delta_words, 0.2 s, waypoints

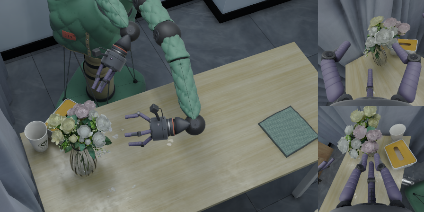R -146 1384 967, -46 50 -74, -87 -11 47, 20. L -35 1385 782, -99 14 -8, -10 -15 98, 102. Camera 1681, 5 84 54, 100 -6 0

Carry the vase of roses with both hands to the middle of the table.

R right 7 near 5 tipnear 4 cw 3 L left 9 down 1 near 9 tipaway 0
